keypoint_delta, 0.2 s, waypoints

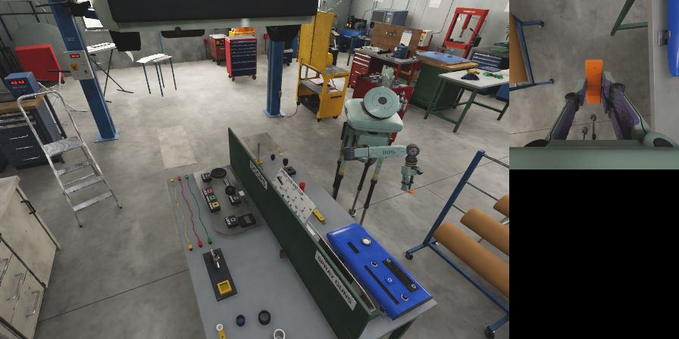R 976 1067 1265, 5 95 -31, -96 -4 -28, 25. Base. Camera 1317, 0 59 81, 100 0 0

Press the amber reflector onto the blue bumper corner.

R501501500492499496507499501 B588528432
